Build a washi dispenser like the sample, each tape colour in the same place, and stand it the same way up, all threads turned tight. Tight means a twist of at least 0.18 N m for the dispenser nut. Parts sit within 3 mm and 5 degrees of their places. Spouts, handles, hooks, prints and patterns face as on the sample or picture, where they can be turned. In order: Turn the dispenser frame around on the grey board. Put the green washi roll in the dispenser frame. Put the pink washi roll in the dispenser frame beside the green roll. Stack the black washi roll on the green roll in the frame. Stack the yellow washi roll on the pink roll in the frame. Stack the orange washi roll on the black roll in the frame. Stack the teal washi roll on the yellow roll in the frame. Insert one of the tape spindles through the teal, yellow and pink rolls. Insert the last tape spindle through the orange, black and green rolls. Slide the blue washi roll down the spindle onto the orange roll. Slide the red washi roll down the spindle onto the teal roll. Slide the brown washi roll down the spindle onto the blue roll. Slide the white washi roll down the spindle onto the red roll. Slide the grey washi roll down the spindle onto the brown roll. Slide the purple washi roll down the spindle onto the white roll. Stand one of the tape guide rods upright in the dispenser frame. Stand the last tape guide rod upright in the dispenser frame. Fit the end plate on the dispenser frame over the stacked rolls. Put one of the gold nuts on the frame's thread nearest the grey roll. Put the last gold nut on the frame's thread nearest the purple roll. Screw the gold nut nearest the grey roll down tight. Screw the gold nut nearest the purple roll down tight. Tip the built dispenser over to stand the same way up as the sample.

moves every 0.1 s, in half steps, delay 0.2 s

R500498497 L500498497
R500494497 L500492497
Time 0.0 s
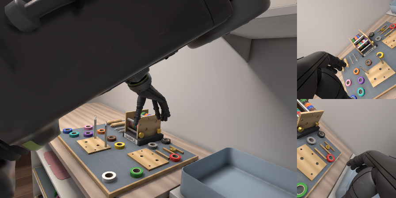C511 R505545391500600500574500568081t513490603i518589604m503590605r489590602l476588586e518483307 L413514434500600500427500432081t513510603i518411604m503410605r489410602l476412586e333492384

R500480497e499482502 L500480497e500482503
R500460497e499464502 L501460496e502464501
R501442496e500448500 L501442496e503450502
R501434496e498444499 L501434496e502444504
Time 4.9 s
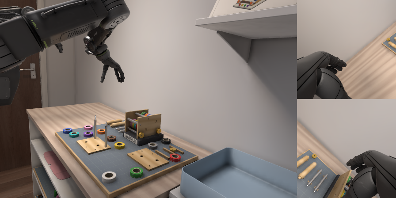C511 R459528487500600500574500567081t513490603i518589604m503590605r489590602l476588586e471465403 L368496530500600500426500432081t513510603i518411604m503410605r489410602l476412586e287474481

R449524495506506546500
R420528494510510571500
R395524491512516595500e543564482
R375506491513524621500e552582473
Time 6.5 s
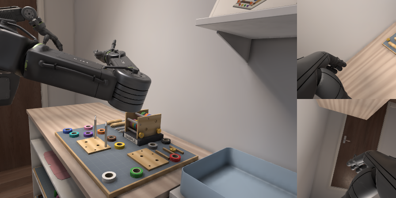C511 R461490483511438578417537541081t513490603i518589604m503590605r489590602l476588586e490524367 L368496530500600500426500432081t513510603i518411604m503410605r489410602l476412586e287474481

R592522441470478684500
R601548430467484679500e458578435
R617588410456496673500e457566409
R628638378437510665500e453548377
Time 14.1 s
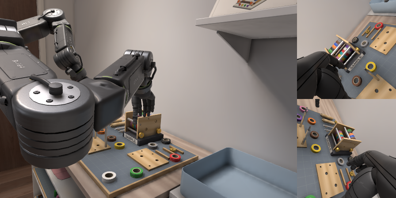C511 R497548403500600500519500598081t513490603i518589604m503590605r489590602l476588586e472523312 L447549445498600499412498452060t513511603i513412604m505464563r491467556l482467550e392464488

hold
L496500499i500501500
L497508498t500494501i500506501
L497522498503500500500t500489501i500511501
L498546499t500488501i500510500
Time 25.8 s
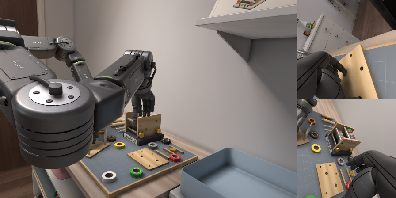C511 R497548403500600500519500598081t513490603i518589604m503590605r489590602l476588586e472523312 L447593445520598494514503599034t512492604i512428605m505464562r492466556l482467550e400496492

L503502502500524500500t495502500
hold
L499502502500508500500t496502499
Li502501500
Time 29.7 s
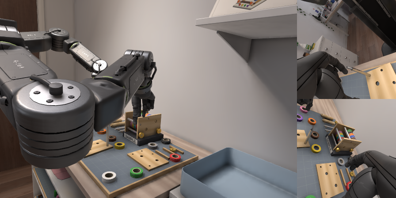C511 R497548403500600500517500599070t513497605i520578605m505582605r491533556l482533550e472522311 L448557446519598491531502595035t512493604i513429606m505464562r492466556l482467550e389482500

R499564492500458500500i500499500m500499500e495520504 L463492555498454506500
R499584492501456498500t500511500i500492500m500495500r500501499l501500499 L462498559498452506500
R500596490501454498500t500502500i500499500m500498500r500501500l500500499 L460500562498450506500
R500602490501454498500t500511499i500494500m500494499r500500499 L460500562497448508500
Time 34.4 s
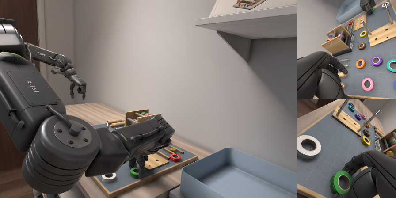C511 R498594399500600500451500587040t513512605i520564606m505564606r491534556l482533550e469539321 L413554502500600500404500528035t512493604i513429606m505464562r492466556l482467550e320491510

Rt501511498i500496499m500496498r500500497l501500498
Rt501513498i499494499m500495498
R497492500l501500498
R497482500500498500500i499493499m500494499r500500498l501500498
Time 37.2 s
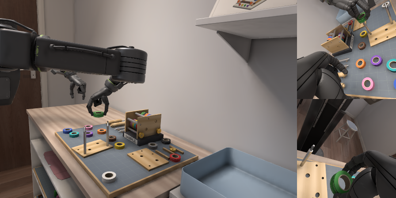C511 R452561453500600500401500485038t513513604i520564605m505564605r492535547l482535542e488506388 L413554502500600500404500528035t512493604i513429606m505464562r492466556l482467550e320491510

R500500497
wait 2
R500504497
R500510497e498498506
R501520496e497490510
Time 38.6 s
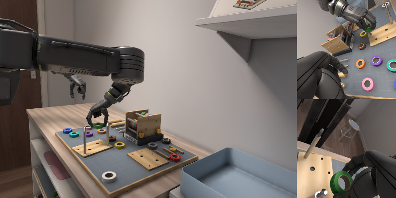C511 R452577453500600500401500484038t513513604i520564605m505564605r491536547l482535542e487510392 L413554502500600500404500528035t512493604i513429606m505464562r492466556l482467550e319491510

R500560497
R500542497
R500526497
hold
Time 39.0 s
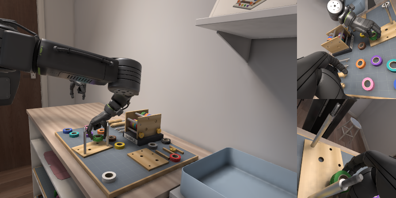C511 R452589453500600500401500484038t514513604i520564605m505564605r491536547l482535542e485517393 L413554502500600500404500528035t512493604i513429606m505464562r492466556l482467550e319491510

R500504497
hold
hold
R500500497
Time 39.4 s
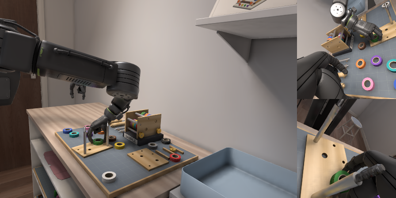C511 R452592453500600500401500484038t514513604i520564605m505564605r491536547l482535542e484518393 L413554502500600500404500528035t512493604i513429606m505464562r492466556l482467550e319491510

hold
hold
R501500496
Rt500512498
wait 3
Li500499500m500500501
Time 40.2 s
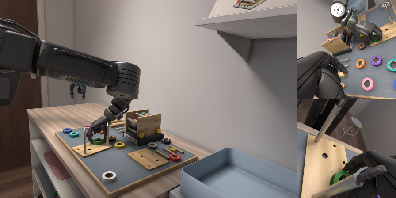C511 R452592453500600500401500484038t513513604i520564605m505564605r491536547l482535542e484518393 L413554502500600500404500528035t512493604i513429606m505464562r492466556l482467550e319491510

Lt500504501i501494500m499499510
Lt500510501i504488500m499489529
Lt500515499i505486499m499463539
Lt500513498i506489499m501451531
Li504494498m501465513
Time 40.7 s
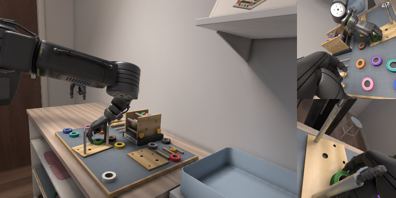C511 R452592453500600500401500484038t513513604i520564605m505564605r491536547l482535542e484518393 L413554502500600500404500528056t512503605i516417606m504452592r492466556l482467550e319491510

Lm501478501
hold
Li500497499
Rt500506500i500497500m500497500 Lt500495501i500504500m500509500
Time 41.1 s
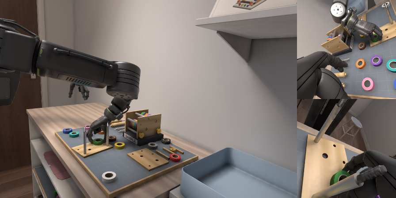C511 R452592453500600500401500484038t513513604i520564605m505564605r491536547l482535542e484518393 L413554502500600500404500528081t512510603i520414605m505412605r492466556l482467550e319491510

Rt499500500i500499500m500499500 Lt500489501i500510500m500513500
Rt500499500i500501500m500501500 Lt500486501m500512500
Rt500499500i500502500m500502500 Lt500488500i500506498m500505500
Rt501499500i500503500m500503500 Lt500495500i500500499m500505500
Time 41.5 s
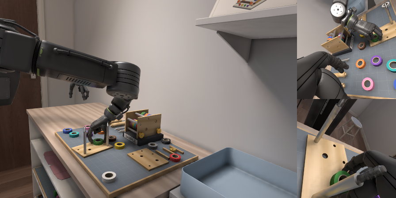C511 R452592453500600500401500484040t513512604i520564605m505564605r491536547l482535542e484518393 L413554502500600500404500528065t513500605i520424606m505423605r492466556l482467550e319491510

Rt500498500i500503500m500503500 Lm500501500
Rt500495500i500506500m500506500r500499503l500498502 Lt501489500i500506501m500506500r500500499l500500499
Rl500498505 Lt500498500i500503500m500502500r500500499l501500500
Rr500498506l500499503 Lt500492500i500504500m500505500
Rt500499500r500499503l500501503 Lt500504500i500500499m500499500r500500501
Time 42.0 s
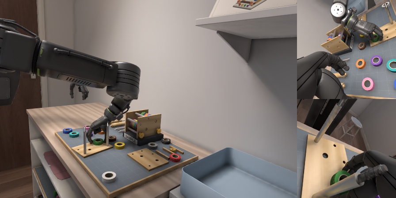C511 R452592453500600500401500484049t513508604i520570605m505570605r491535548l481534543e484518393 L413554502500600500404500528050t513490605i520427606m505428605r492466555l482467550e319491510

R500492497l501500503 L502504497500502500500
R500476497r500500502l501499503 L508516496500508500500i500499500
R500456497r500500503e508472499 L518538496500516500500e537516514
R500436497r500500502e512458494 L532564494500528500500
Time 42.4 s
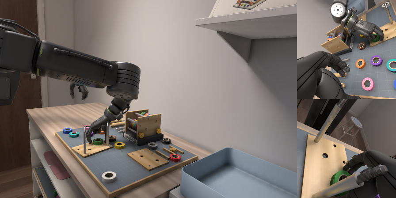C511 R452592453500600500401500484053t513506604i520572605m505572605r491534552l482533548e485517393 L413555502500600500404500528051t513492605i520428605m505428605r492466556l483467550e320491510

R501418498r500500502l500500501 L544588495500538500500
R502404497 L552602493500546500500
R506394492500506500500 L551608490500548500500
R512388479500514500500e522440459 L549608491500544500500
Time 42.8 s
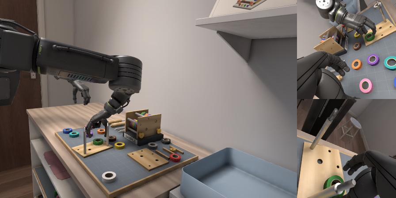C511 R452582453500600501401500484053t513506604i520572605m505572605r491534555l482533550e487510391 L418565502500600500410500543053t513493605i520428605m505428605r492466556l483467550e331495514

R523390468500526500500e526436440 L539594491501534498500
R536396454499536502500 L525574493501524498500
R543414445499544502500 L514546495
R546438440499548502500
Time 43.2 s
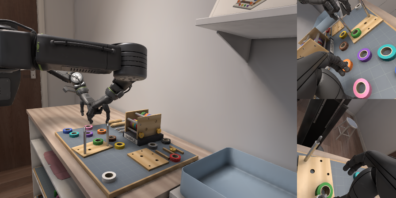C511 R454564450501600501400501493053t513506604i520572605m505572605r491534555l482533550e491500382 L426582501499600499422500562053t513493605i520428605m505428605r492466556l483467550e344505515

R547464438500550500500 L502508497
R549482439500550500500 L500502497
R549492439499550502500e503490404
R549498439499550502500
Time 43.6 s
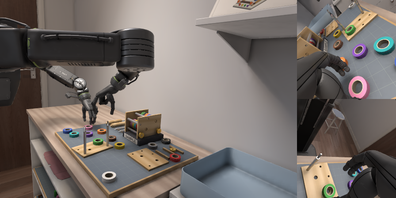C511 R462555441501600501402500519053t513506604i520572605m505572605r491534556l482533550e494496365 L427586500500600500424500565053t513493605i520428605m505428605r492466556l483467550e346507515

R549500439500550500500
R549498439500550500500
R549498439500550500500
R549498439500550500500
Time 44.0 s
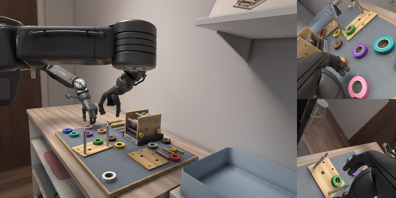C511 R470554431500600501411500545053t513506604i520572605m505572605r491534556l482533550e493495349 L427586500500600500424500565053t513493605i520428605m505428605r492466556l483467550e346507515

R549500439500550500500
R548500441498552499500
R548500441498552499500
R548498441500552500500
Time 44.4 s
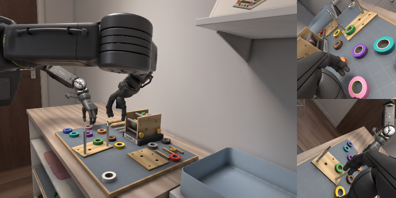C511 R478554422500600501427500568053t513506604i520572605m505572605r491534556l482533550e489497334 L427586500500600500424500565053t513493605i520428605m505428605r492466556l483467550e346507515

R547498438500550500500
R549498439500550500500
R549498439500550500500
R548498441500550500500
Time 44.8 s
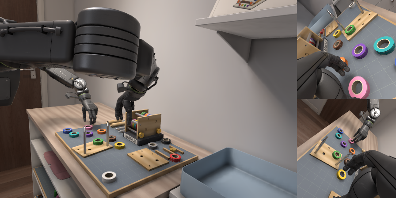C511 R486554412500600500449500586053t513506604i520572605m505572605r491534556l482533550e483498321 L427586500500600500424500565053t513493605i520428605m505428605r492466556l483467550e346507515

R547498442500550500500
R544500443498548499500
R539500449498542499500
R531500461498532499500
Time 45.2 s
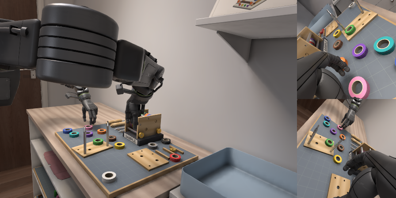C511 R494554403500600501474499597053t513506604i520572605m505572605r491534556l482533550e476500311 L427586500500600500424500565053t513493605i520428605m505428605r492466556l483467550e346507515

R520498475500520500500
R509498487
hold
R498498499500502500500
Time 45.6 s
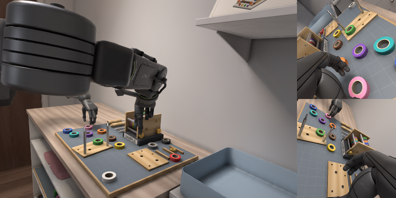C511 R499554397500600500491500600053t513506604i520572605m505572605r491534556l482533550e472501307 L427586500500600500424500565053t513493605i520428605m505428605r492466556l483467550e346507515

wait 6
R497498500
hold
hold
R497498500 L498508499
L498518499
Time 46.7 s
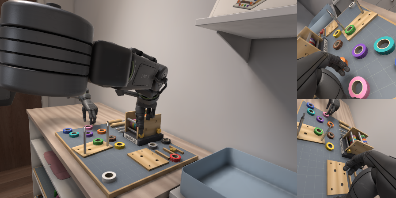C511 R499554397500600500492500600053t513506604i520572605m505572605r491534556l482533550e472501307 L427586500500600500424500565053t513493605i520428605m505428605r492466556l483467550e346507515

L498532499
L497540500
L497536500
L498526499
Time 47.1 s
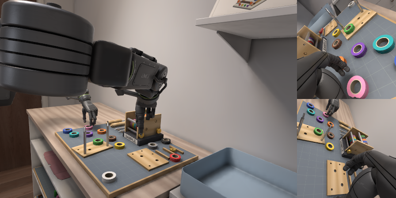C511 R499554397500600500492500600053t513506604i520572605m505572605r491534556l482533550e472501307 L427589500500600500424500565053t513493605i520428605m505428605r492466556l483467550e347509515

hold
hold
hold
hold
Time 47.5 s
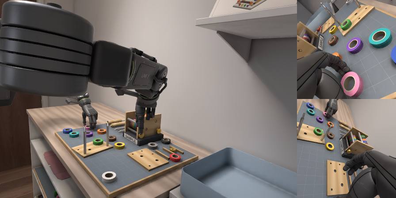C511 R499554397500600500492500600053t513506604i520572605m505572605r491534556l482533550e472501307 L427594500500600500424500565053t513493605i520428605m505428605r492466556l483467550e348511514

Lt500497500i500503500m500503500
Lt500495500i500505500m500505500
Li500505500m500505500
Lt500496500i500505500m500505500
Lt500496500i500505500m500505500
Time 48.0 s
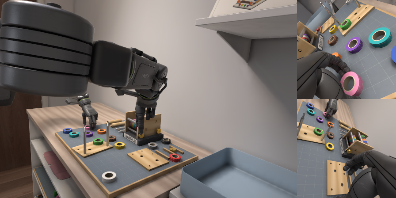C511 R499554397500600500492500600053t513506604i520572605m505572605r491534556l482533550e472501307 L427594500500600500424500565045t513489605i520432605m505432605r492466556l483467550e348511514

Lt500496500i500505500m500505500
Lt500501500i500505500m500505500
Lt500496500i500501500m500501500r500500499
Lt500490499i500502500m500502499r500500498l500500498
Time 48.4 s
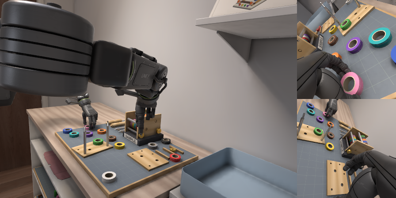C511 R499554397500600500492500600053t513506604i520572605m505572605r491534556l482533550e472501307 L427594500500600500424500565040t513489605i520436605m505437605r492466556l483467550e348511514

Lt501485497i499503499m500503498r500500497
L498498499500502500500t501487498i499505499m500505499l500500498
L500486497t501487498i499508499m500508499r500500498l500500498
L501472488t500488498m500508498r500500498
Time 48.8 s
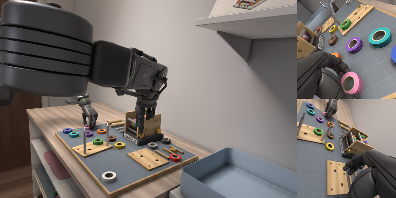C511 R499554397500600500492500600053t513506604i520572605m505572605r491534556l482533550e472501307 L427594500500600500424500565038t513486604i520435605m505435605r492466553l482467548e348511514

L509450467500502500500m500508498r500500498l501500498
L517432439500504500500m500507498r500500498
L526418413500508500500
L531410396500508500500i500506499r500500498l500500498
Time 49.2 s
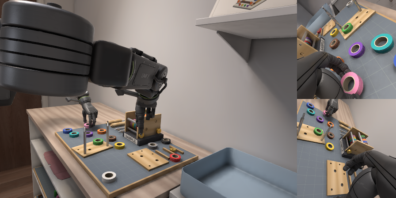C511 R499554397500600500492500600053t513506604i520572605m505572605r491534556l482533550e472501307 L428588496500600500425500566037t513487604i520437606m505437605r492467551l483467546e348507515

L532406387500510500500
L534406381500510500500
L537412378500510500500t501487498r500499498l500499499
L536422373500510500500
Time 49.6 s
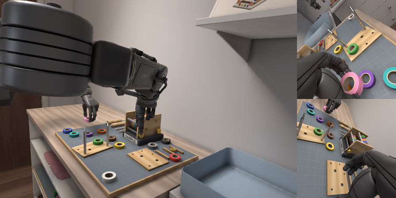C511 R499554397500600500492500600053t513506604i520572605m505572605r491534556l482533550e472501307 L434573479500600500428500570037t513487604i520437606m505436605r492467549l482467544e355496514

L540444366498510499500e596438471
L541464359498512499500
L541482359498512499500
L539492365498512499500r499499499l500499499
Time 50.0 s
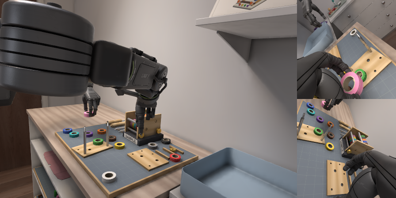C511 R499554397500600500492500600053t513506604i520572605m505572605r491534556l482533550e472501307 L440563459500600501432499574037t513487604i520437606m505436605r492466548l482466544e369486510

L531498389e599458438
L523500418498506499500e580450437
L512500452e551460453
Le527478473
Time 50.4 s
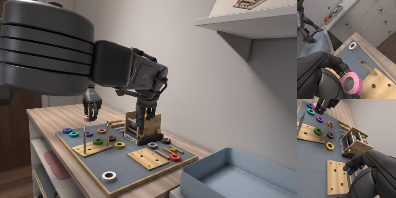C511 R499554397500600500492500600053t513506604i520572605m505572605r491534556l482533550e472501307 L446562440500600500436500577037t513487604i520437606m505436605r491465547l482465543e386479501

hold
L497498498
hold
hold
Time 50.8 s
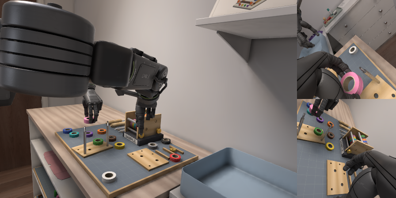C511 R499554397500600500492500600053t513506604i520572605m505572605r491534556l482533550e472501307 L447562437500600500437500578037t513487604i520437606m505436605r491465547l482465543e389475497

hold
L497504500
L497510500
L497522500e514504491
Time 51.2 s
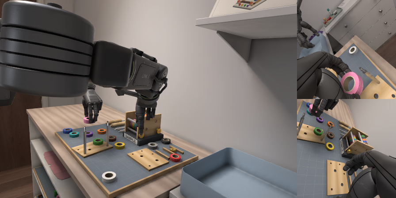C511 R499554397500600500492500600053t513506604i520572605m505572605r491534556l482533550e472501307 L447562437500600500437500578037t513487604i520437606m505436605r491465547l482465543e389475497

L498534499e525502483
L498548499e534500473
L498560499e543502465
L496574499e553508457
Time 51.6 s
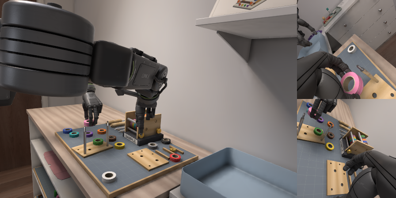C511 R499554397500600500492500600053t513506604i520572605m505572605r491534556l482533550e472501307 L447567437500600500437500578037t513486604i520437606m505436605r491465547l482465543e392475495

L496586499e557520455
L497590500e554536460
L497588500e546552471
L499572502e532552484
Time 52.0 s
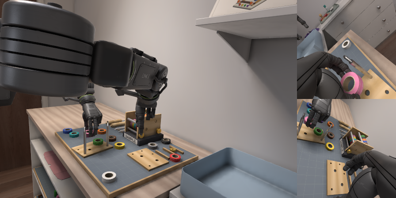C511 R499554397500600500492500600053t513506604i520572605m505572605r491534556l482533550e472501307 L447580437500600499437500578037t513486604i520437606m505436605r491465547l482465543e400478488

L497556500e521546491
L496538502e511530495
R496498499 L497524500
hold
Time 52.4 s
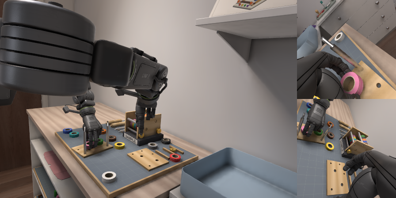C511 R499554397500600500492500600053t513506604i520572605m505572605r491534556l482533550e472501307 L447590437500600500437500578037t513487604i520437606m505436605r491465547l482465543e404485486

Lt502487498i498507498r500499500
hold
hold
hold
